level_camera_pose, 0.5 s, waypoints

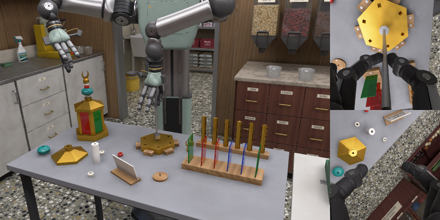R -383 244 1138, 33 90 -29, 44 -42 -80, 51, tips 0 -36 145, 23 101 131, 0 33 146, -23 101 131. L -47 434 1220, 0 100 2, 64 -1 77, 2, tips 0 11 145, 23 -84 143, 0 -9 146, -23 -84 143. Base. Camera 1489, -1 36 93, 100 2 0
R404561535533590471544458420051t500500500i500500500m500500500r500500500 L488608555500600502564499577002t500500500i500500500m500500500r500500500 B500500500

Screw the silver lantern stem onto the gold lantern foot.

Ri500502498m500501500r500502498 L488611555500600502564499577000t500485493m500522488
